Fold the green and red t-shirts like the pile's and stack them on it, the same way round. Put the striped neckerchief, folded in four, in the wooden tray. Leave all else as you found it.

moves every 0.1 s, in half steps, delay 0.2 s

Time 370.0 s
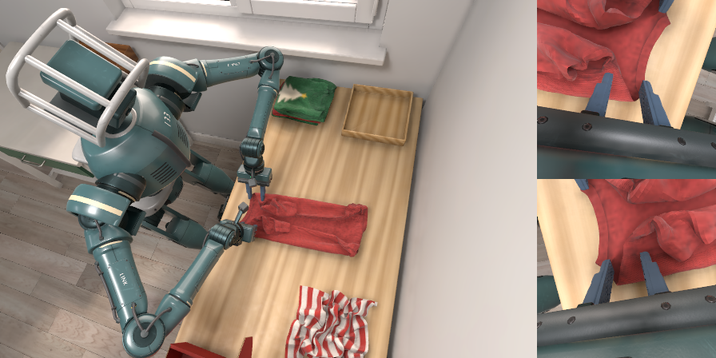C564 R443756325516590540595496470037e402680242 L450756350490590457402499522037e471691446

R500506500 L500506500
R500506500 L502506501
R500508500 L500506500
R500508500 L500506500
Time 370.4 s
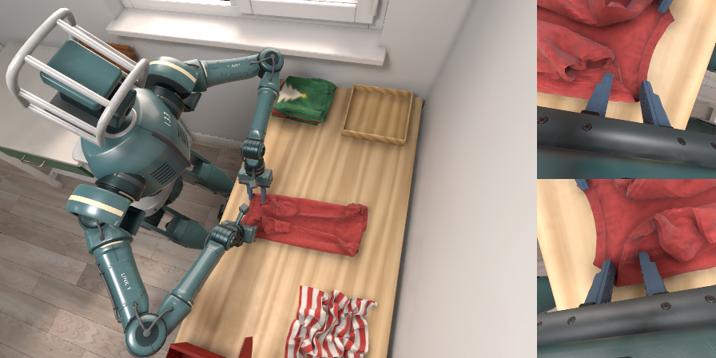C564 R444758326516590541595496470034e402682242 L450758350490590457402499522037e471692445

R500508500500500500497 L500506500502500501495
R501508498500500500496 L503506500
R502506497499500502497 L503508500502500501497
R504506498
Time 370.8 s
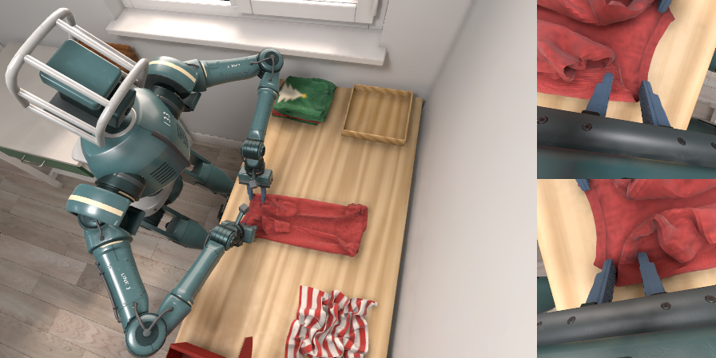C564 R444758326517590541595496470031e402682242 L450758350490590457402500522032e471692445

R504506498499500502497 L502506501502500501497
R505506496 L503506500
R504508498500502500496 L503506500502500501496
R505506496 L506506499
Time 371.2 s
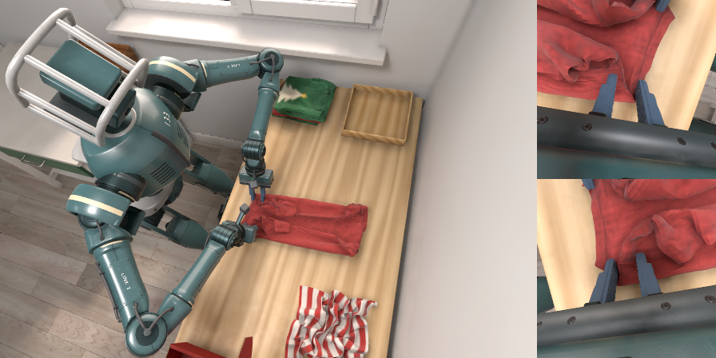C564 R444758325516590541596496471026e402682242 L451758350490590457402500522026e471692445

R504506498499500502497 L504506501500500503497
R505508496 L504506501
R504506498499500502496 L504508501500500500496
R505506496 L506506499
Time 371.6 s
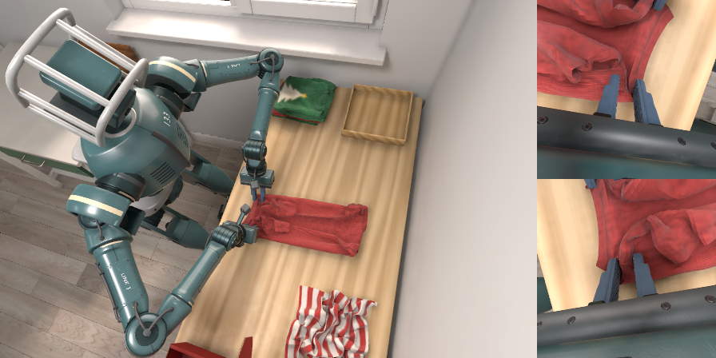C564 R445758325517590541595496470019e402682242 L452758349490590457402500522020e471692445

R504506498499500502492 L504506501502500501492
R507506497500500500492 L507508500502498501492
R507508497 L508506499
hold
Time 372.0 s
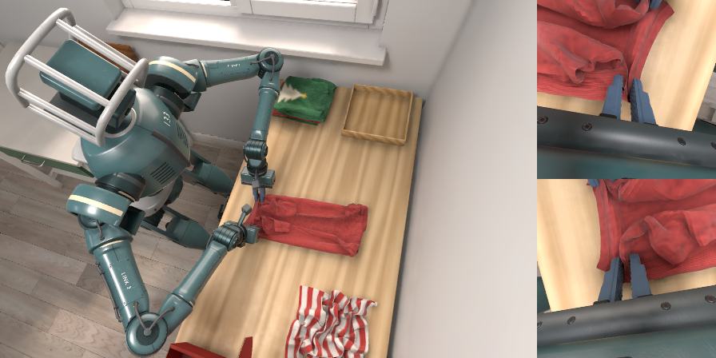C564 R446758325517590541595496471008e403682242 L453758349490590457403500522009e471692445

R505506496
L504508501
hold
hold
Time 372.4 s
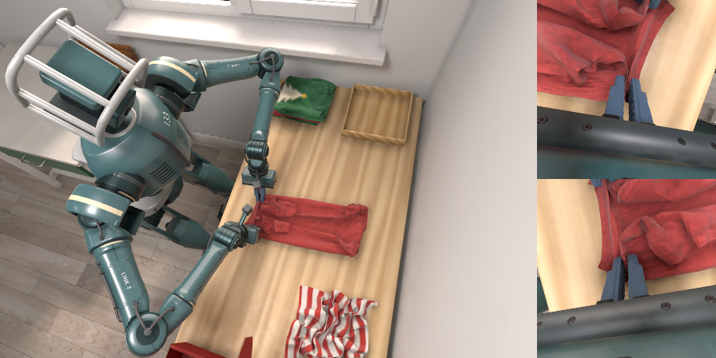C564 R446758325517590541596496471007e403681242 L453758349490590457402499522008e471692445

L503506502
hold
L503506500
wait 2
R508500496 L510498500
R515492496 L517490497
R525480496 L525480496501500498495
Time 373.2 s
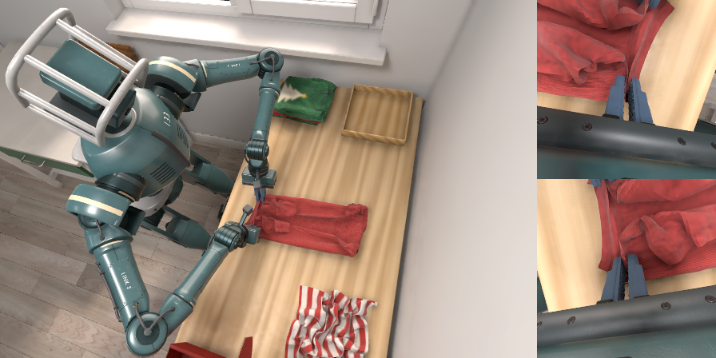C564 R447758325517590541596496471007e403681242 L453758349490590457402499522008e471691445

R531468495498502499495 L529468493
R536462491 L535462492500500497500
R540460491 L538458490
R540460491500500497500 L540458491500500497500
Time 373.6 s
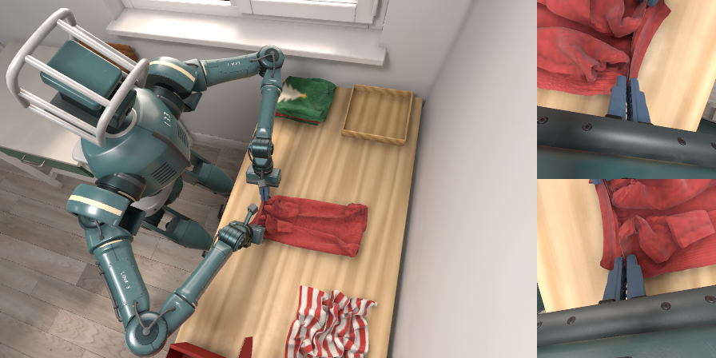C564 R452753323517590540595495470003e404679243 L459753348491590457402500522004e472689445

R542458493 L541458490
R541458490 L541460490500500497500
R541460490498502499500 L540460489
R541460490 L540458489
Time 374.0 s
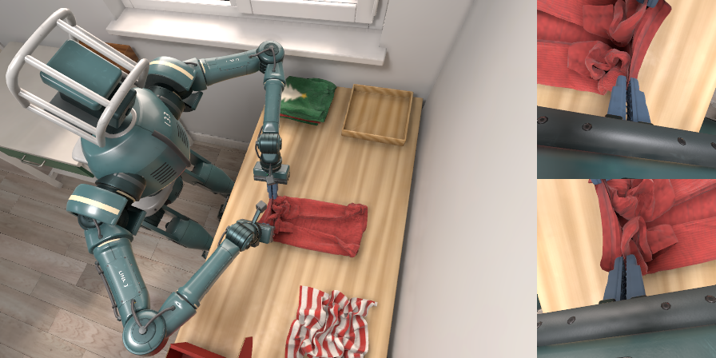C564 R461744321518590540595494470003e406675243 L468744346492590457402502522004e473684444

R543456491500500497500 L541456490
R543454491e511476508 L543452491
R541452490 L543452491
R541452490500500500500 L542452488500500497500
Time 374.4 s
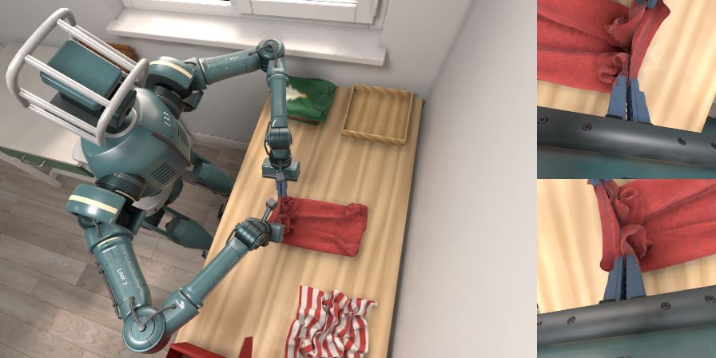C564 R470735319520590539595493469003e408672245 L476735343492590457402502522004e474680443

R542454488 L542454488
R544460489 L542458488
R544468489 L544468489
R541482490 L544484489
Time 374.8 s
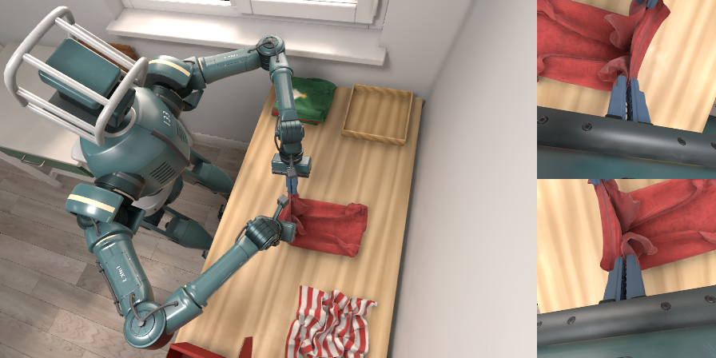C564 R479725317519590539595493469003e411667247 L485724341493590457402503522004e476675440

R542496488 L544498489
R541516490500502497500 L542514488500500497500
R542530488 L544526489
R542540488500500497500 L544538489500498497500
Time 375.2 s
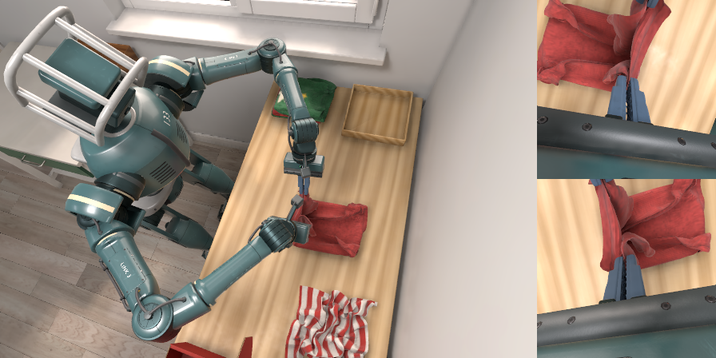C564 R488722314520590539595493469003e415667250 L494722338493590457402503522004e477674435

R544546489500500497500 L543546491500498497500
R541550490 L541550490
R541550490498502496500 L544550489498500496500
R542546488 L544544489499500494500
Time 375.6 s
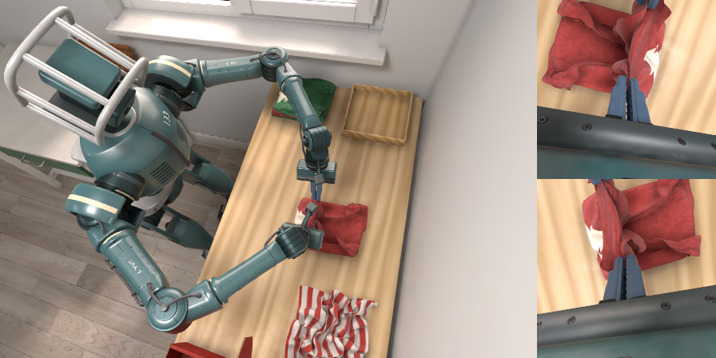C564 R497731312521590539595491469003e420671254 L504730336495590456402505521004e477678430

R542542488498500496500 L543540491499498494500
R541538490499500494500 L544538489499498494500
R541538490499502494500 L544540489499498494500
R542538488499502494500 L544538489499498494500
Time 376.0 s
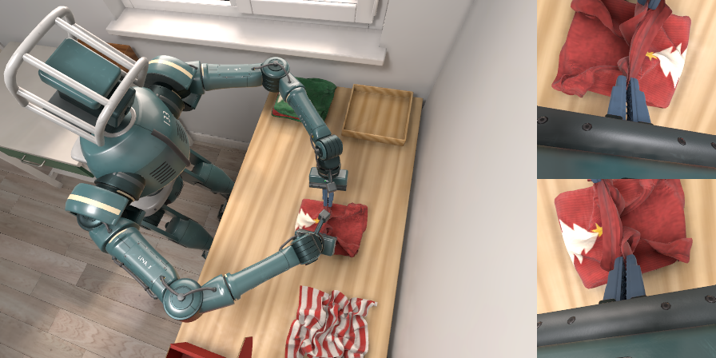C564 R506741309524590538594488469003e425677260 L513740334497590456402507521004e477683425

R542538488499502494500 L543536491498498496500
R536534491498500496500 L538532490498500496500
R530528492498500496500 L532528493499500494500
R523520494498502496500 L523520494
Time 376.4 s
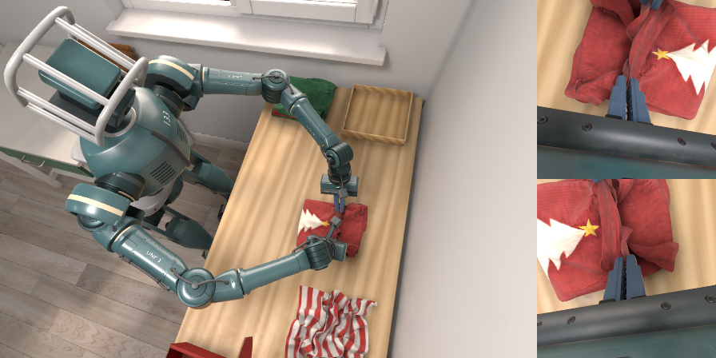C564 R515749307527589537593485467003e429683266 L522748331500589455402510520004e477687417

R515514496 L517512497500498497500
R508508499 L508506499
R503502500 L503502500
hold
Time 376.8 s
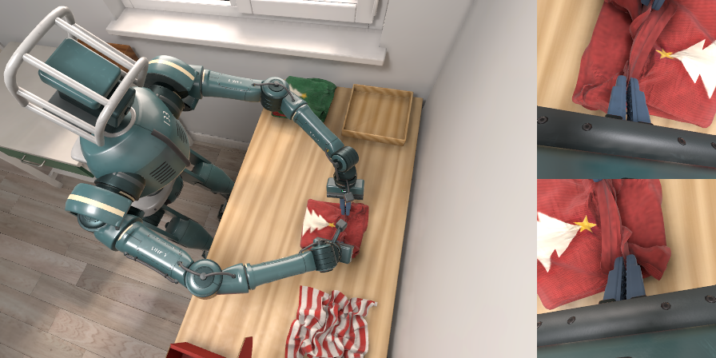C564 R520753305529589536593483467003e432687272 L526752330502589454403512519004e476690411

hold
hold
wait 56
R504500498500500497510 L503500500500500497510
R508498499499500494507 L507498497496500495507
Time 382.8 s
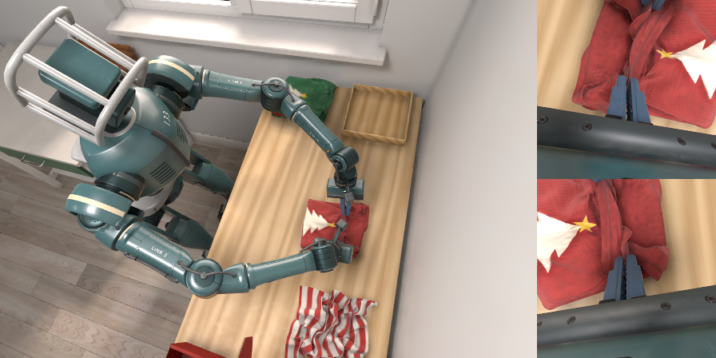C564 R520753305529589536593483467003e432687272 L526752330503589454403513519004e476690411

R508496499497500493500 L508498499497500493500
R508496499497500493506 L508498499497500493505
R508496499500500493500 L508498499497498493500
R508496499500500493500 L509498497496498495500
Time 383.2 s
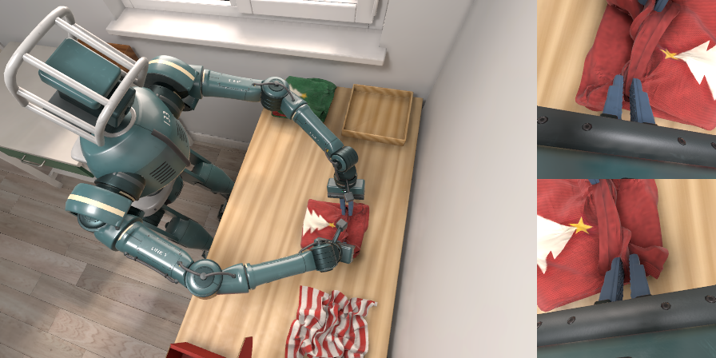C564 R521752305532588535592479467010e432687272 L527752330506588453403516519011e476690412

R514498498499502492500 L512500496497498493500
R521500495497502491500 L519498494499498492500
R523500494497502491500 L523500494499498492500
R523500494499502492500 L526500494496498492500
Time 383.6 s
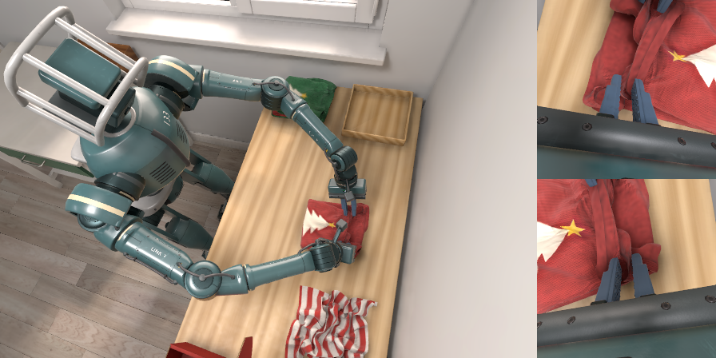C564 R524751304538586534591474467016e432687271 L530751329511586451404521517016e476690412

R523500494499502492500 L523500494496498492500
R523502494499502492500 L522500493497498491500
R523502494496502492500 L525498493497498491500
R523500494496502492500 L523500494497498491500
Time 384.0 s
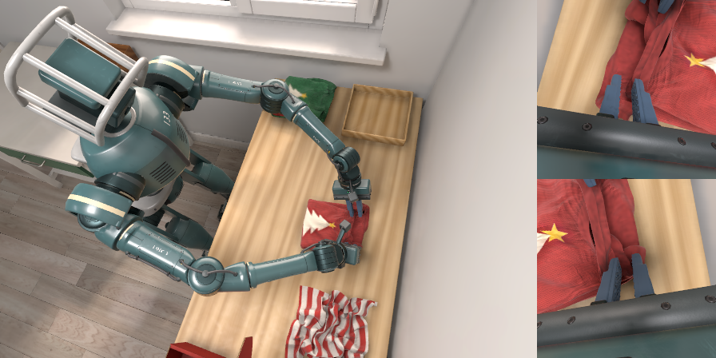C564 R529751303543584532588467466016e433688274 L535751328516585449405527515016e475691410

R523500494497502491500 L523500494497498491500
R522498493499502492505 L523498494499498492505
R520488492499502494500 L522486496
R517474493500502497507 L520472499498500499508
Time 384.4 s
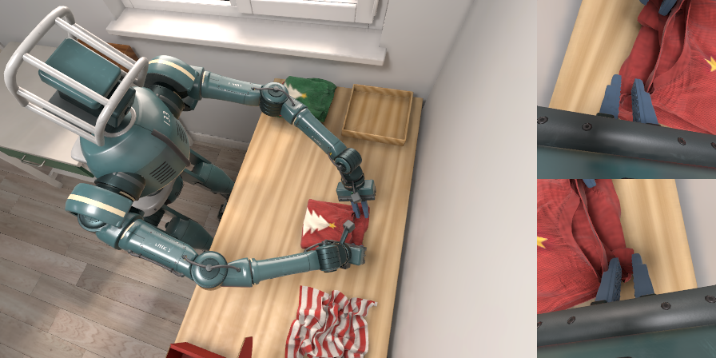C564 R534751302549582529586461466016e434689277 L540751326523582448407534513016e475691407

R513460492500500500500 L516460501
R508454491500500503504 L512454504502500501504
R493454493503498507500 L496456509503500507500
R471460499504496512504 L474460516504502512503
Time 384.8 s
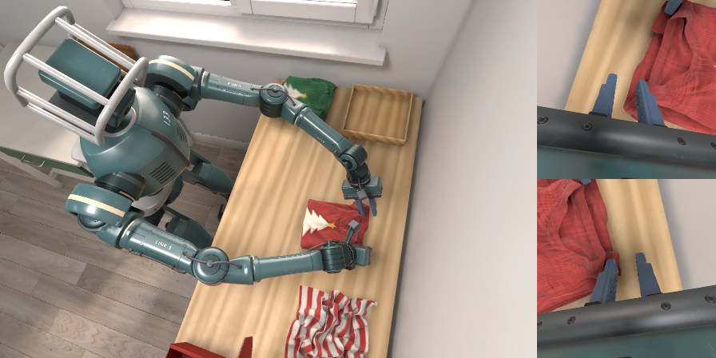C564 R537745300550582529585460465029e436687279 L544745326524582447407535513030e475689405

R449466503504496515500 L450468523506502516500
R432470511503494517504 L430470527505502518504
R418474513503494517500e462466432 L418478531505504518500
R414480518504496515503e462468439 L415482531505504518503e504480568
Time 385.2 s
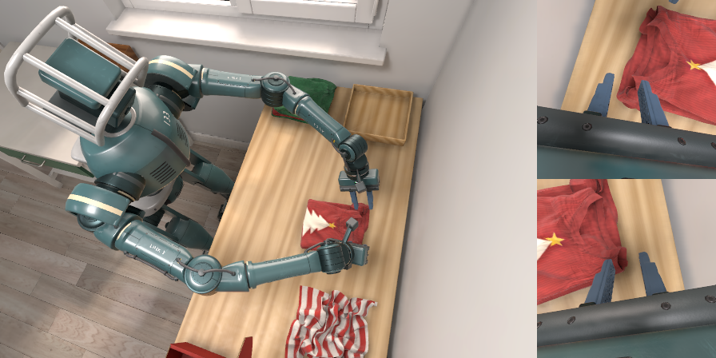C564 R529737300542585532589469466037e434681273 L537737330516585450405526515037e477684411

R419490519506496516500 L417490528506504519500
R426498519505494518500 L424496522506504519500
R434512522506494519500 L431514515506504519500
R441526525506496519503 L437528507506504519503
